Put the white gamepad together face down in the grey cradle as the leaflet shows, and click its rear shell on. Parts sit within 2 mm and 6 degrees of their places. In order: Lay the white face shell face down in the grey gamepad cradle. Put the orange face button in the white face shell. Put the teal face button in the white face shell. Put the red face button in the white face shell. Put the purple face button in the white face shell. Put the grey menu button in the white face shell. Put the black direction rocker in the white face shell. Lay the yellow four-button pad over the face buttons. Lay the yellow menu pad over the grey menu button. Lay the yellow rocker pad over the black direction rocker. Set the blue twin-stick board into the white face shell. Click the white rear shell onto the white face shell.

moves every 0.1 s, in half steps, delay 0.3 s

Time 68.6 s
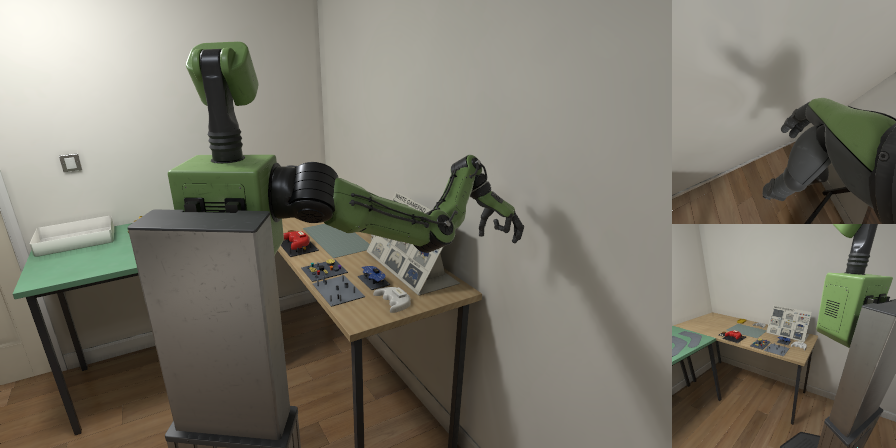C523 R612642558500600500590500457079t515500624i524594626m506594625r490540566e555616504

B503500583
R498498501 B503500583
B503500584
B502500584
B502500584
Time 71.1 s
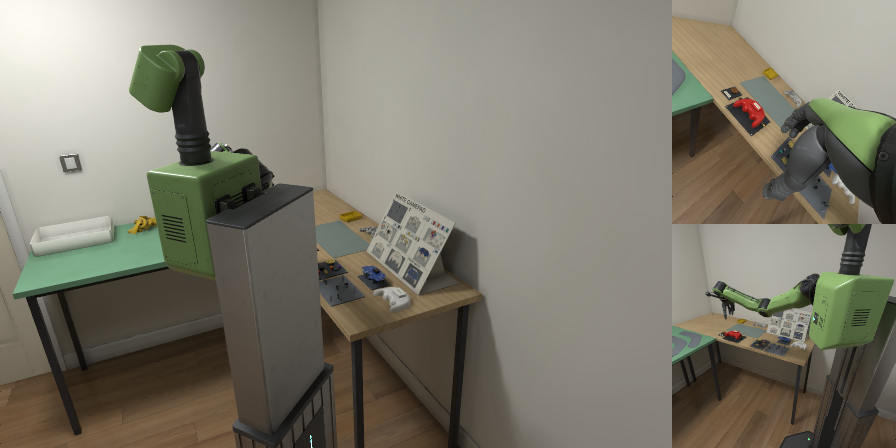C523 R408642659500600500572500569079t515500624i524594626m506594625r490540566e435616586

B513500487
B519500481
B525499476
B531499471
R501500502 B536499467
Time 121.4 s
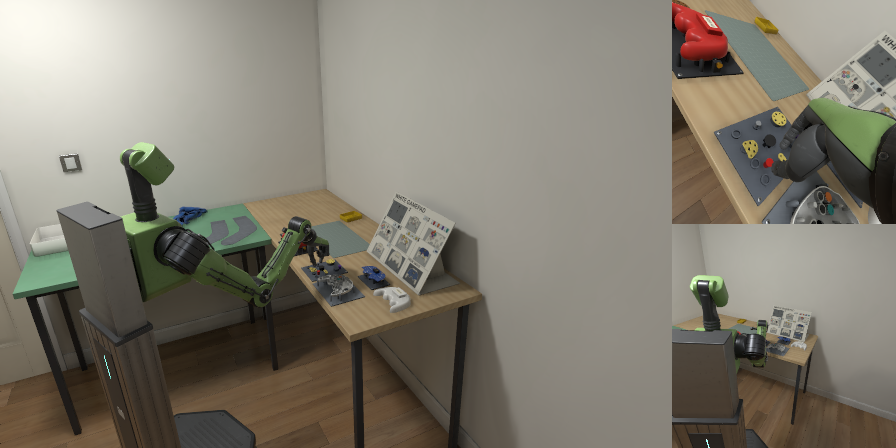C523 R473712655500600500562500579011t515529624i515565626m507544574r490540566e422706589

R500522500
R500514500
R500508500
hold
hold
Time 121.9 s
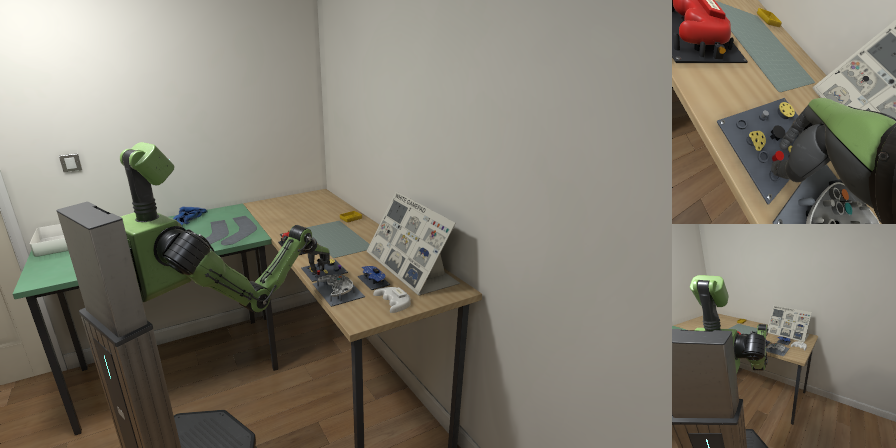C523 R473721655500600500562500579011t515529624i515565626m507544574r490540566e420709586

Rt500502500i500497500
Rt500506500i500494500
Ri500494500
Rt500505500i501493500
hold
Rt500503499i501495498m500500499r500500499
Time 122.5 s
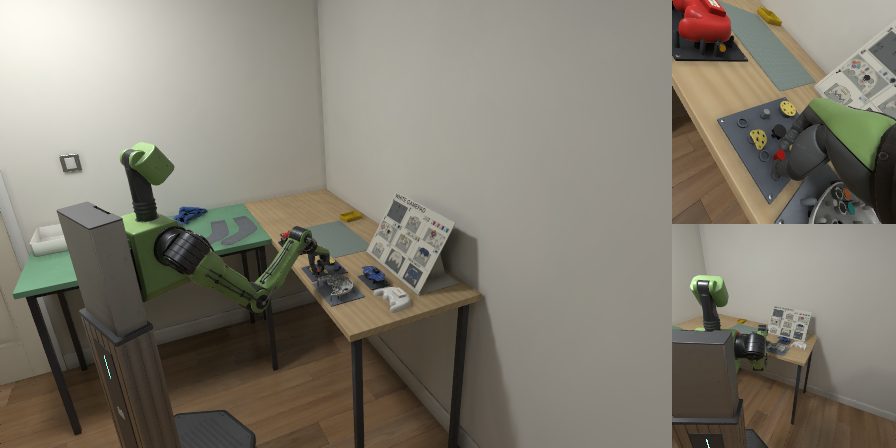C523 R473721655500600500562500579006t515532624i515561626m507544574r490540566e420709586

Ri500497498m500500498r500500498
Rm500500497
Rr500500498
hold
hold
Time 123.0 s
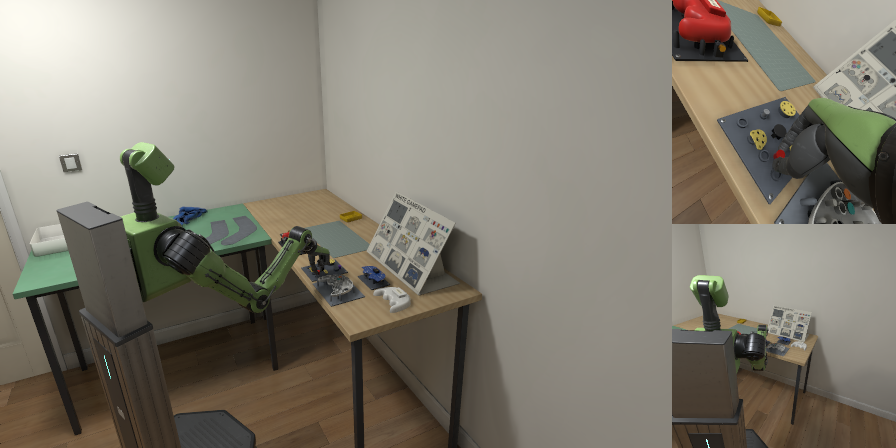C523 R473721655500600500562500579003t515533625i516558625m507544573r490540564e420709586

R500488500
R500476504
R493468522500494500500
R487466539500488500500
R483468558500484500500
R479474570500482500500
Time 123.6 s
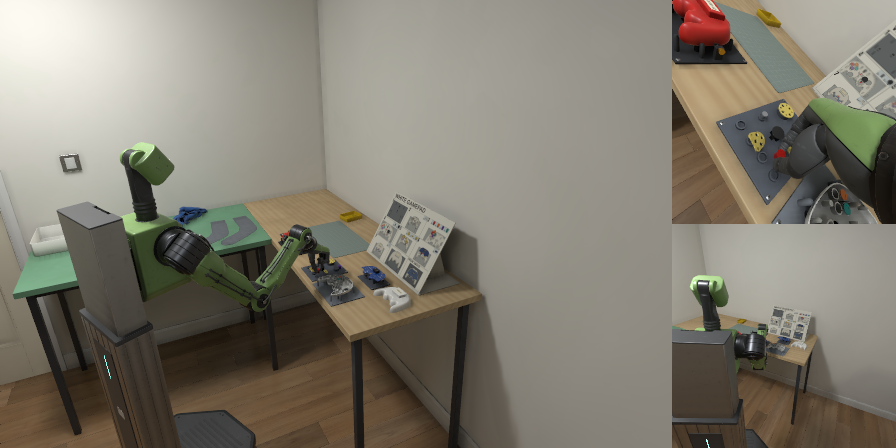C523 R473719655500600500562500579003t515533624i516558625m507544571r490540563e420708587

R480478567500482500500
R482482556500486500500
R487486539502490499500
R490492525502494499500
R496496512
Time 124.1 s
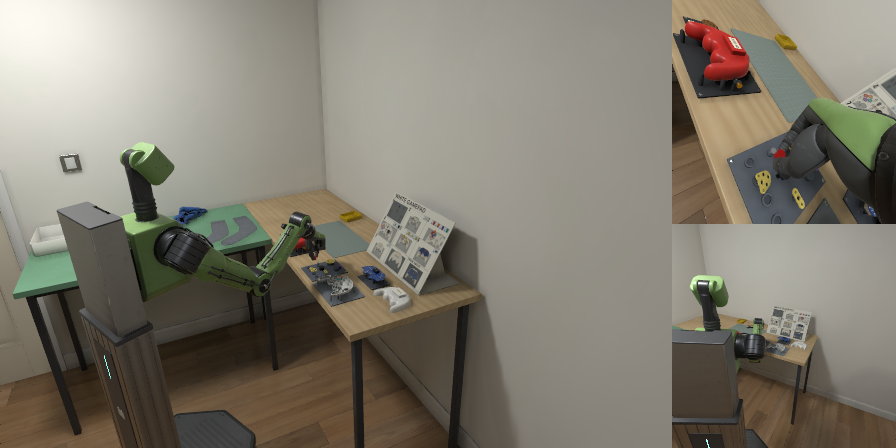C523 R469711670500600500549500587003t515533624i516558625m507544571r490540563e420699598

hold
R498500501500500500500
hold
B500500499
B499500490
B497500473
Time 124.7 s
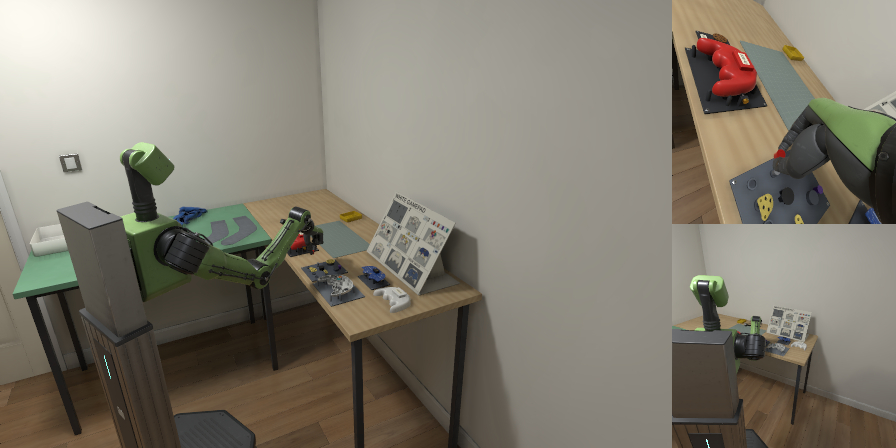C523 R467709677500600500545500589003t515533624i516558625m507544571r490540563e420695602

R501498497 B496500455
R502498495 B495500444
Rt501503499m500500499r500500499 B494500440
B494500442
B495500452
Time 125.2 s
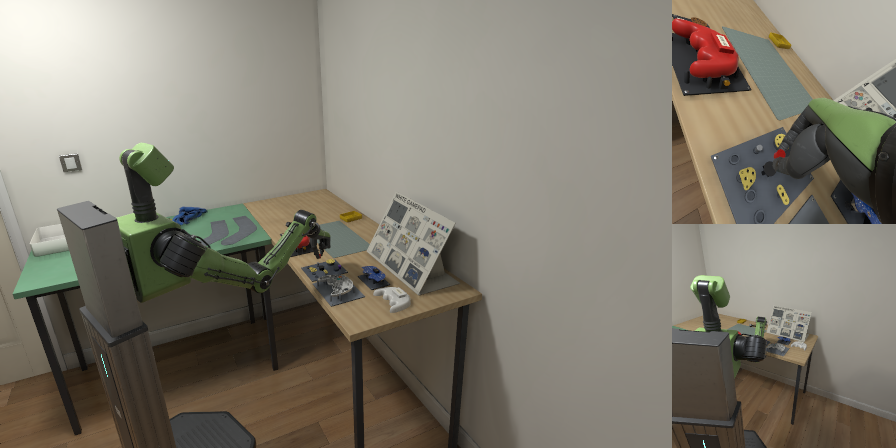C523 R477709663500600500553500585003t515533624i516558625m507544571r490540563e422695596

B497500467
B499500486
R500500504
hold
hold
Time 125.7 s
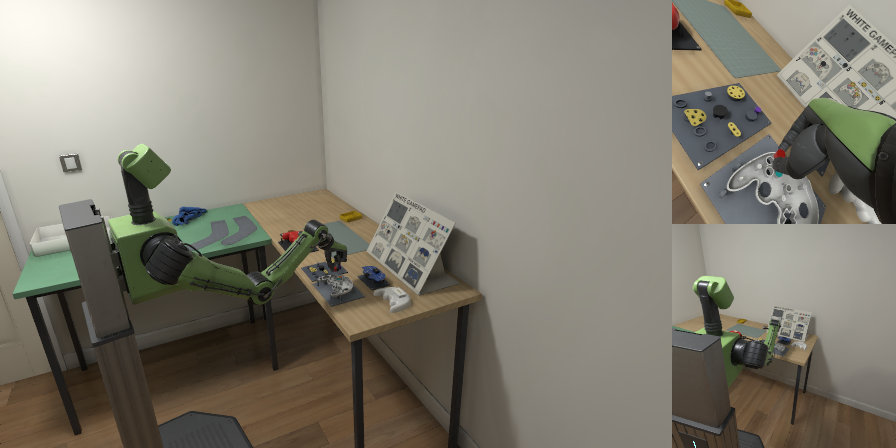C523 R491709636500600500568500574003t515533624i516558625m507544570r490540562e426695577

hold
hold
hold
R501510502
R501520502
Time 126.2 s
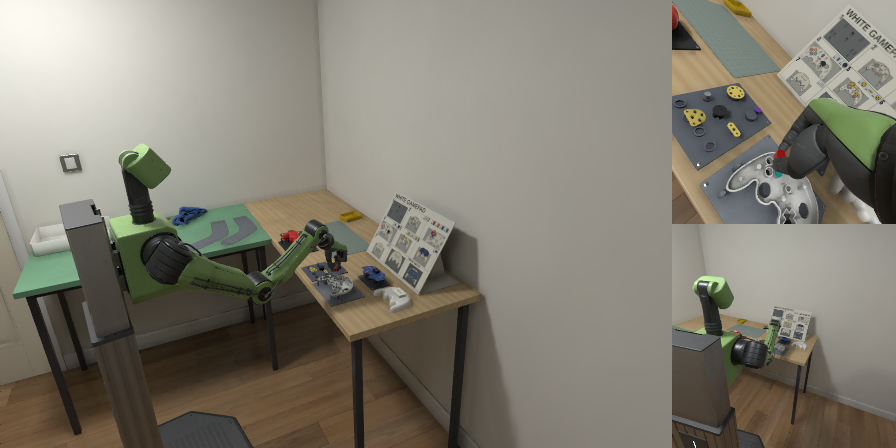C523 R491709637500600500567500574003t515533624i516558625m507544570r490540562e426695577

R500524500
R500522500
hold
hold
hold
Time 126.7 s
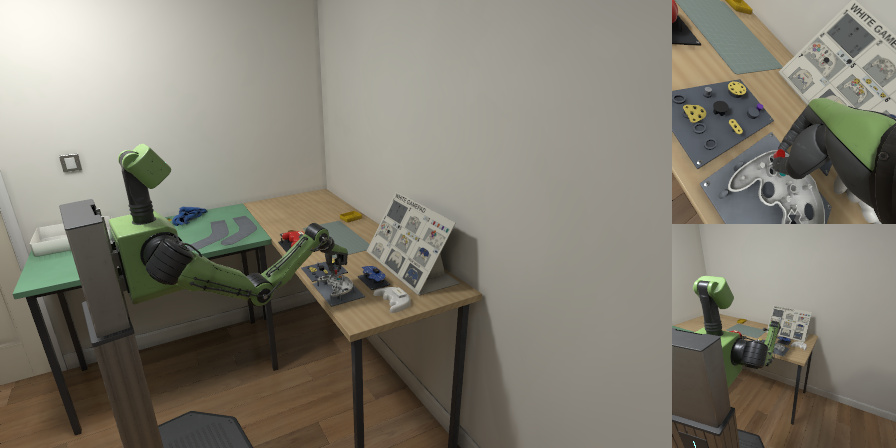C523 R491713637500600500567500574003t515533624i516558625m507544570r490540562e426696577

R500500500
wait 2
R502502499
R502504499
R500506500
R500508500
R500508500
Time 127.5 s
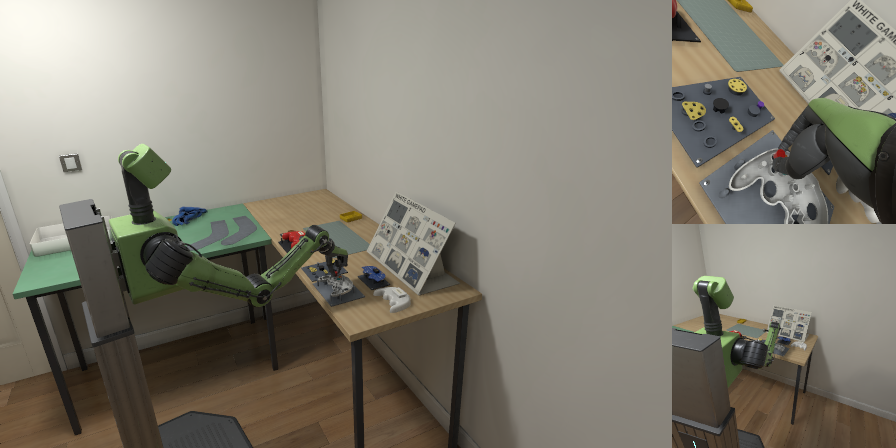C523 R492714637500600500567500574003t515533624i516558625m507544570r490540562e425697576

R499506498
hold
hold
hold
Rt500501500i500499500
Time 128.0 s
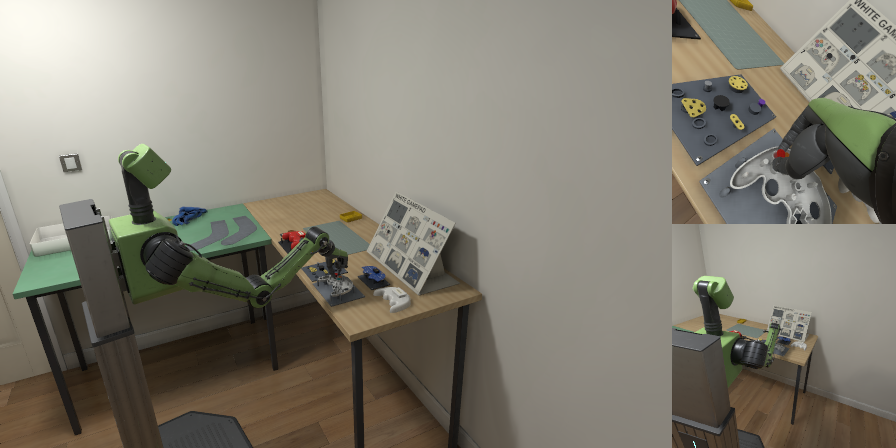C523 R491716637500600500567500574003t515533624i516558625m507544570r490540562e425697576

Rt501500500i500499500
Rt500498500i500502500
Rt500497500i500503500
Rt500497500i500504500
Rt500499500
hold
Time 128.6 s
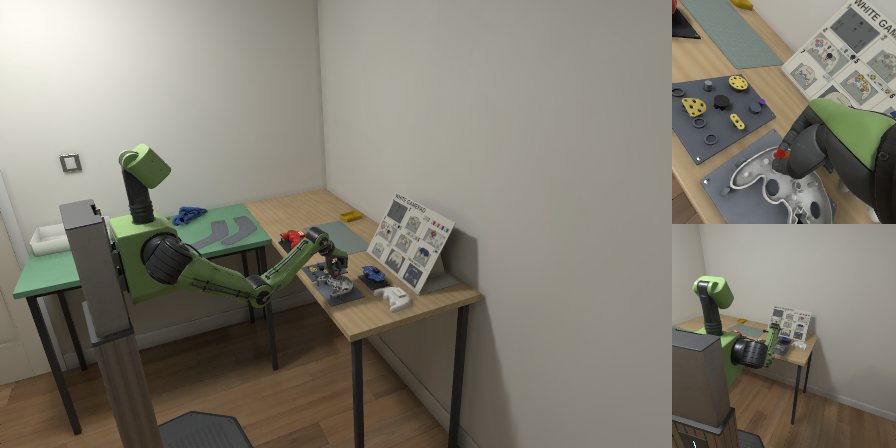C523 R491716637500600500567500574004t516533624i516559626m507544570r490540562e425697576

Ri499502500
R501500502i499502500
Ri499503500
hold
hold
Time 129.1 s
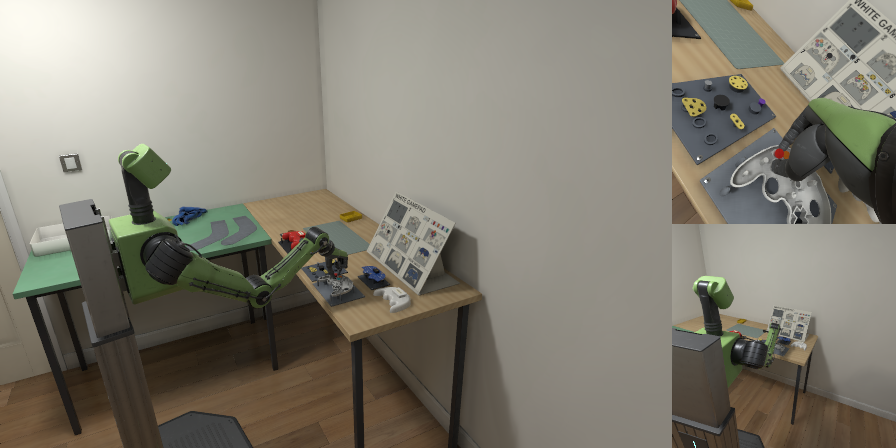C523 R491716636500600500567500574008t516530624i516561625m507544570r490540562e425697576

Ri499503501
Ri499503501
hold
hold
hold
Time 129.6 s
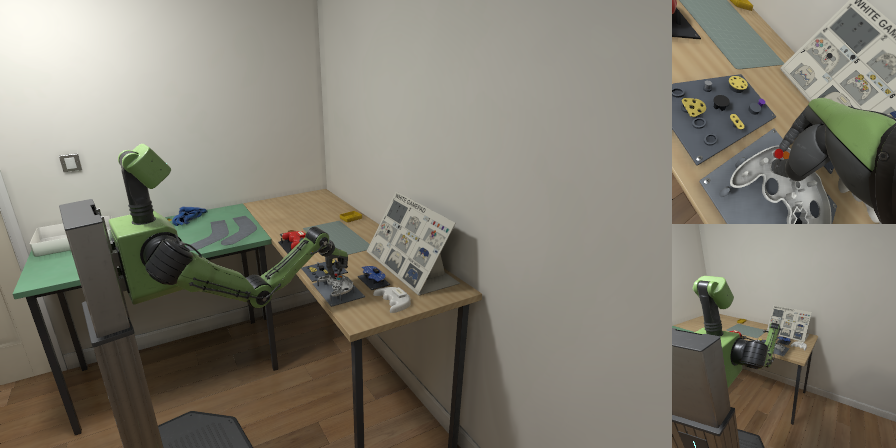C523 R492716637500600500567500574008t516530624i515562625m507544570r490540562e425697576

R500488500t500498500i499503500
R500478496
R505472479500506500500i500501500m500500501r500500501
R512476459500512500500m500500502r500500502
R520486435500518500500r500500503
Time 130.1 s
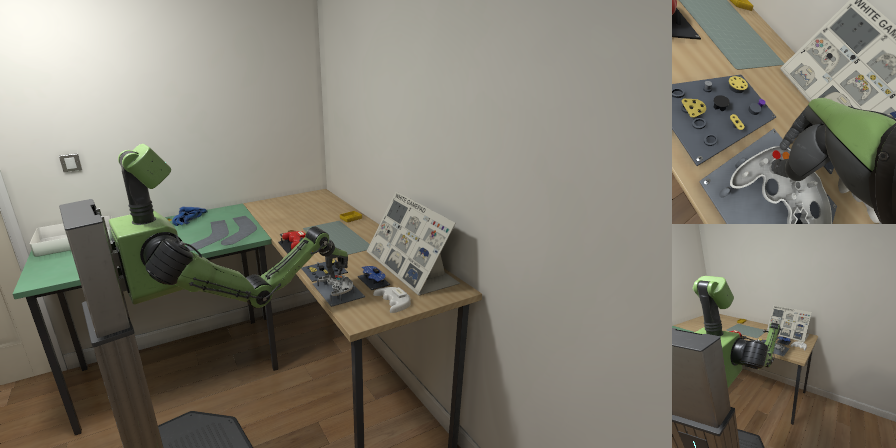C523 R492715637500600500567500574009t516530624i515565626m507544570r490540562e425697576

R527494417500524500500m499500502
R531498405500530500500r500500502
R531500401500534500500t499500500m500500502
R530500399499536503500
R530500399498536501500m500500501
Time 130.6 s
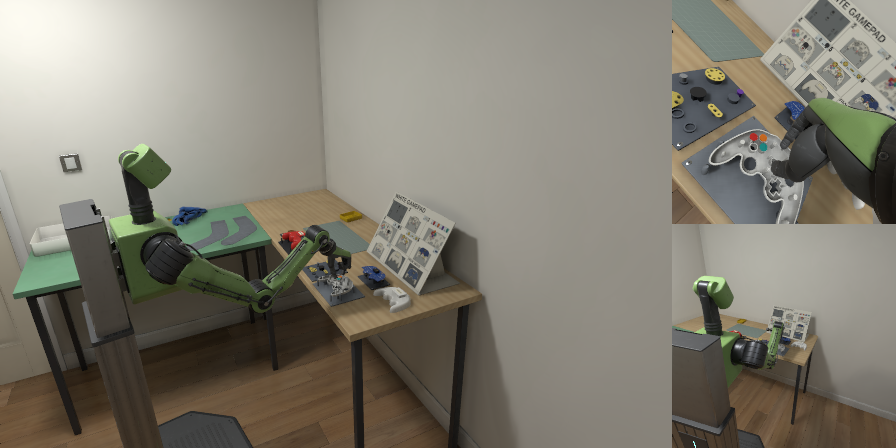C523 R495710626500600500575500566012t516529624i515566626m507544572r490540564e428700570

R531500401500536500500
R530500403500536500500
R529500406498536501500
R528500408498536501500
R528500410500536500500
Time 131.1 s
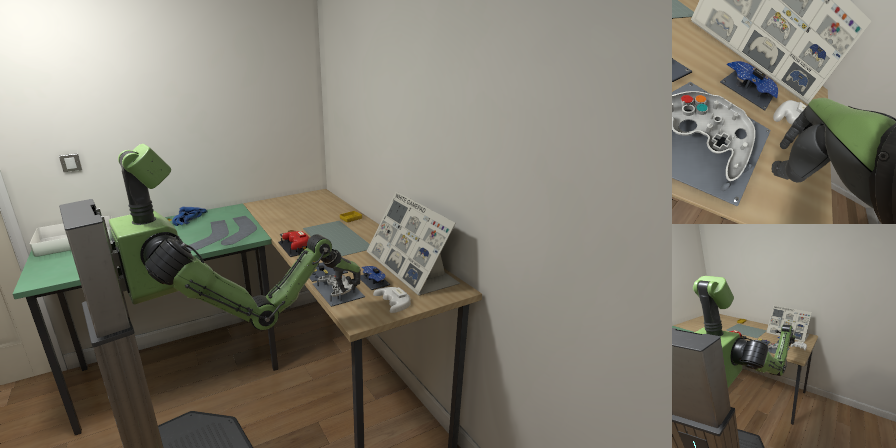C523 R504710596500600500594500535012t515529624i515566626m506544574r490540566e433705552

R527500413500536500500
R527500413500536500500
R525500414498536501500
R525500414498536501500
R525498414499536498500
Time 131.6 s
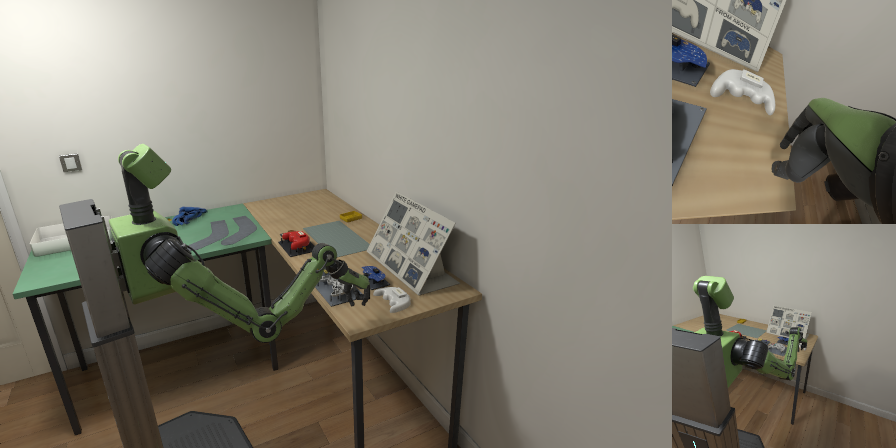C523 R511710572500600500600500501012t515529624i515566626m506544574r490540566e438704536

R524500416499536498500
R524500416500536500500
R526500415498536501500
R525498414500536500500
R525498412500536500500
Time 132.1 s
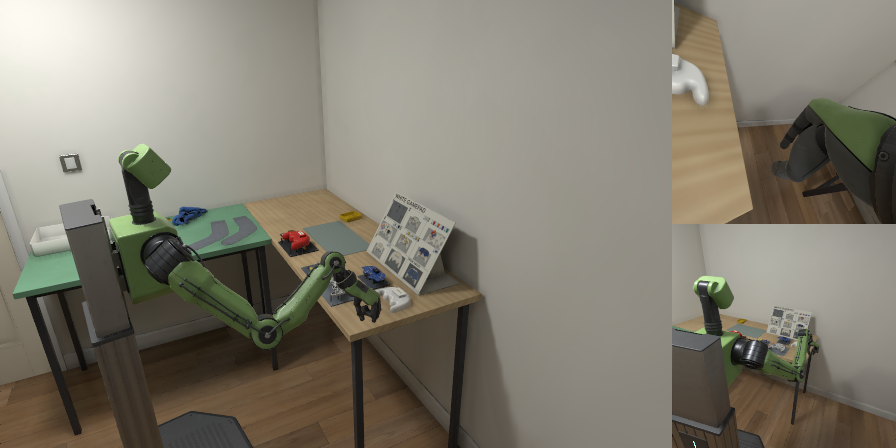C523 R518710549500600500594500467012t515529624i515566626m506544574r490540566e441700522

R526498409500536500500
R528500404500536500500
R529500400499534498500
R528500398497530499500
R528498398500526500500
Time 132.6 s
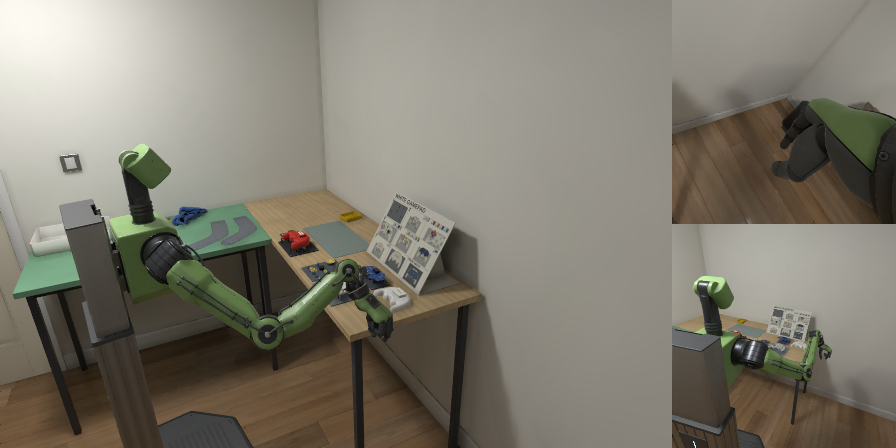C523 R526710525499600500577501437012t515529624i515566626m506544574r490540566e445693512

R528498404500522500500
R524500416499514498500
R519500431499508498500
R515500443
R511498460500502500500
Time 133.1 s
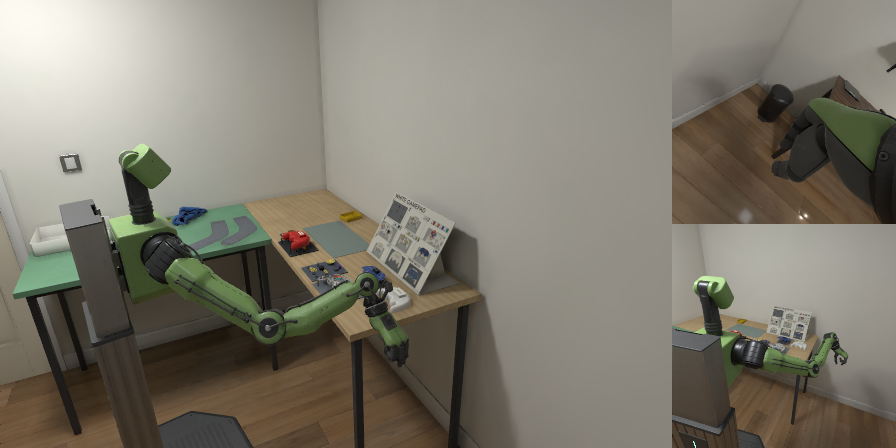C523 R534710498499600500557501418012t515529624i515566626m506544574r490540566e449683505

R505498474
R502500489
hold
hold
hold
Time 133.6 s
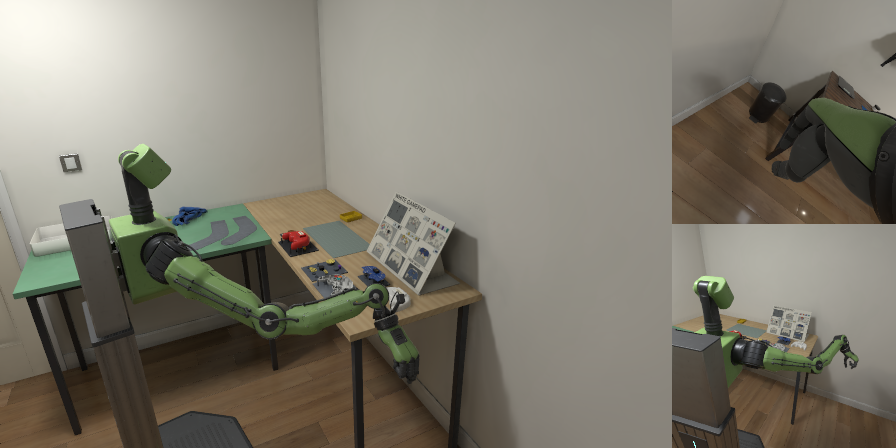C523 R538710484499600501553501415012t515529624i515566626m506544574r490540566e452676502

B494500500
B483500500
B471500500
B461500500
B451500499
B444500499
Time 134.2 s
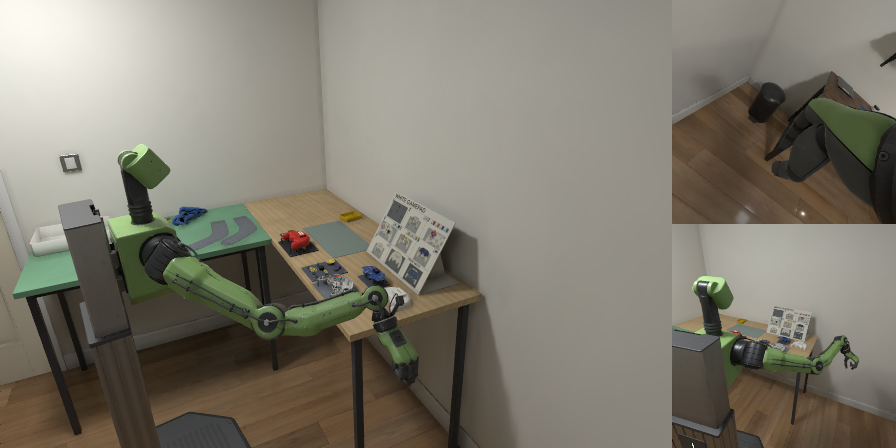C523 R536711482499600500553500415012t515529624i515566626m506544574r490540566e449676501

B439500500
B436500500
B436500500
B438500500
B442500500
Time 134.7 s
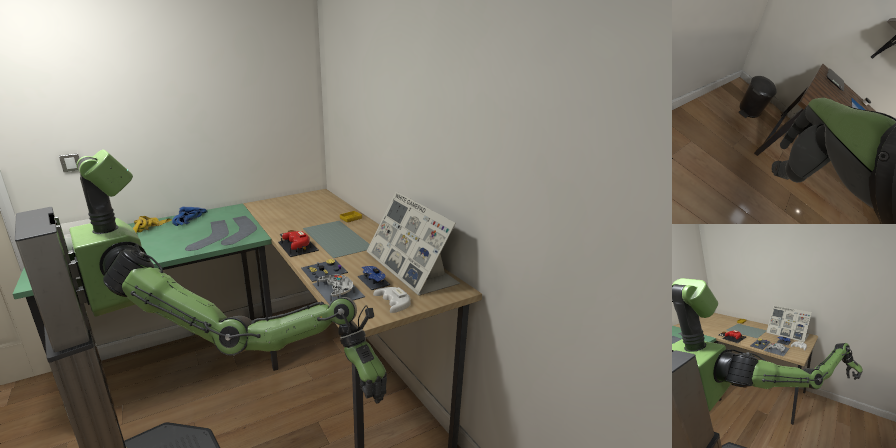C523 R513710466499600500553500415012t515529624i515566626m506544574r490540566e426676485

B447500500
B455500499
B465500499
B476500500
B488500500
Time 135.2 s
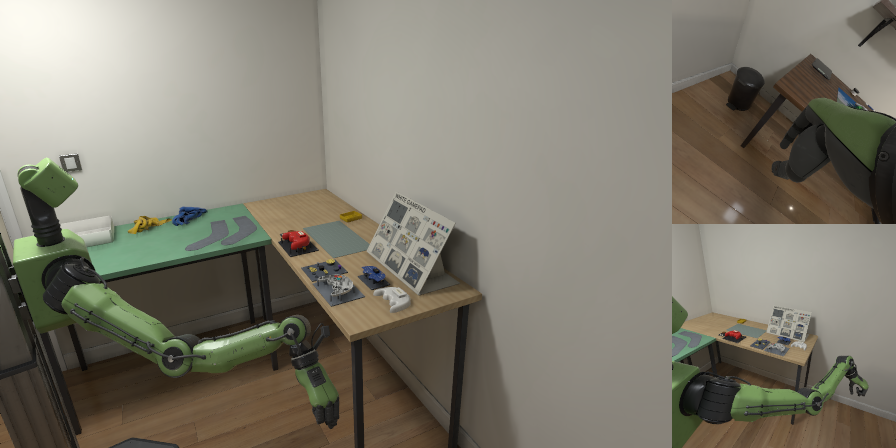C523 R485710448500600500553500415012t515529624i515566626m506544574r490540566e398676467

B498500503
B501500508
B501500517
B500500526
R496498501 B500500534
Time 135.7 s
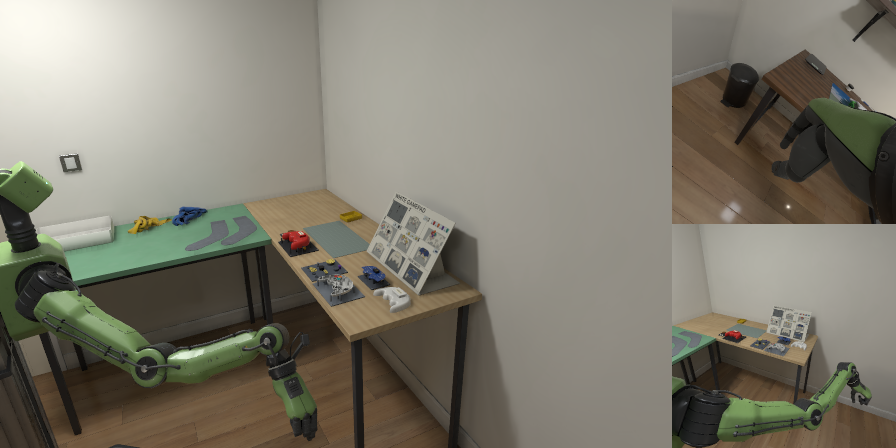C523 R475710442500600500553500415012t515529624i515566626m506544574r490540566e389676461

R500498504 B500500541
B500500548
B500500555
B500500560
R499500503 B500500565
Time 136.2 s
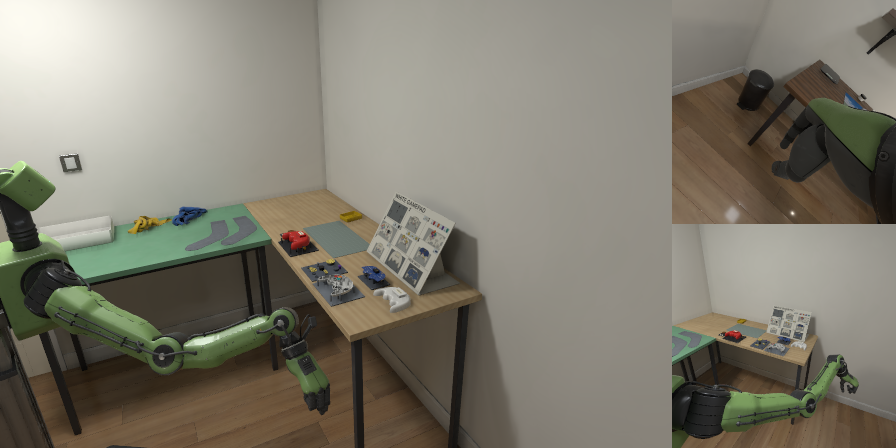C523 R482710464500600500562501421012t515529624i515566626m506544574r490540566e394676473

B500500570
B500500574
B500500578
B500500580
B500500581
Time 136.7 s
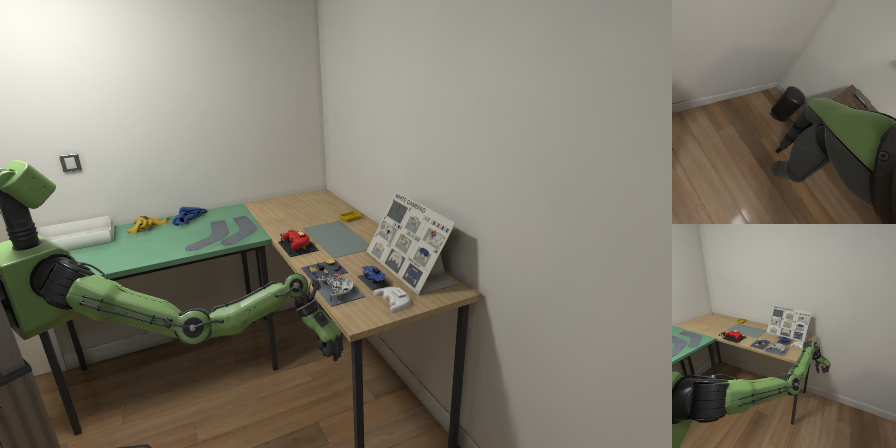C523 R488710513499600500579501438012t515529624i515566626m506544574r490540566e400677502

B500500582
B500500582
B500500581
B500500579
B500500576
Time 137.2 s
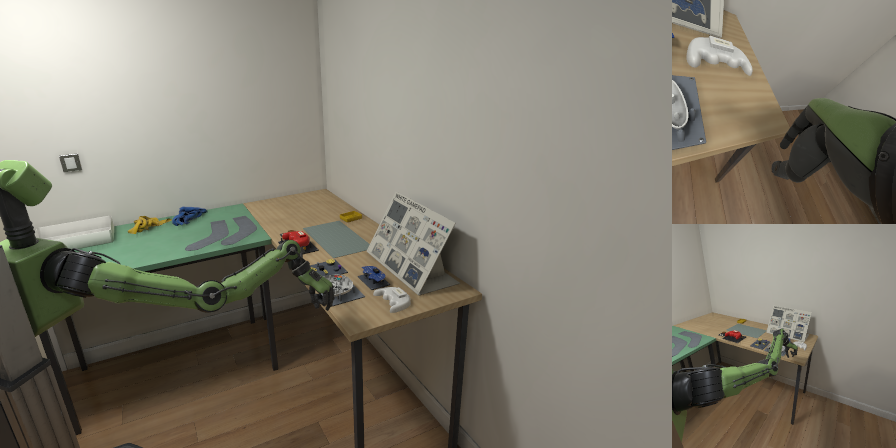C523 R478710577499600500594501465012t515529624i515566626m506544574r490540566e398677540

B500500572
B500500568
B500500562
B500500557
B500500551
